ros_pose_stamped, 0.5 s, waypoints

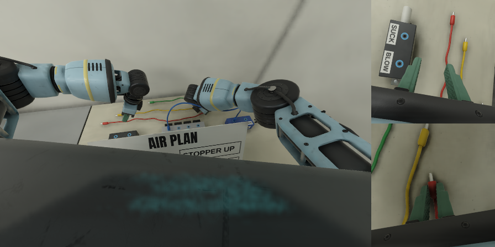R 582 -65 16, 34 -37 -86, -74 -67 -1, 13. L 427 321 118, -7 54 -84, 98 21 5, 40. Base. Head 6 55. Camera 95 7 573, 56 6 -82, 10 -100 0
right_pose: {position: {x: 0.5822, y: -0.0645, z: 0.0162}, orientation: {x: 0.881, y: -0.393, z: 0.242, w: 0.105}}
right_gripper: {position: 0.0128}
left_pose: {position: {x: 0.4265, y: 0.3213, z: 0.1184}, orientation: {x: -0.599, y: -0.749, z: -0.196, w: 0.205}}
left_gripper: {position: 0.0401}
base: {forward: 0.0000, left: 0.0000, turn_left: 0.000}
head: {pan: 0.097, tilt: 0.968}

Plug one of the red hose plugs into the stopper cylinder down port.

right_pose: {position: {x: 0.5851, y: -0.0655, z: 0.0232}, orientation: {x: 0.874, y: -0.410, z: 0.245, w: 0.091}}
right_gripper: {position: 0.0001}
left_pose: {position: {x: 0.4304, y: 0.3106, z: 0.1192}, orientation: {x: -0.613, y: -0.738, z: -0.196, w: 0.205}}
